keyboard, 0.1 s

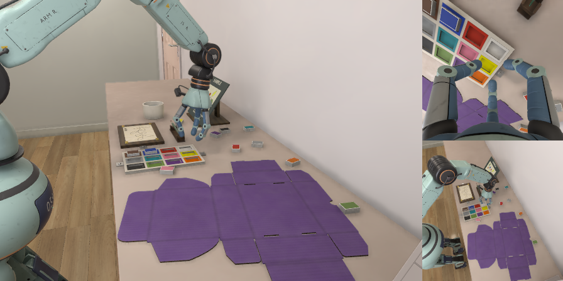R -64 352 1000, -19 98 -7, 92 20 33, 45, tips 0 -31 146, 27 15 147, -26 15 147. Base. Camera 418, 0 35 94, 100 0 0

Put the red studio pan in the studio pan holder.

> d23 f1 w2 q1 l2 x1
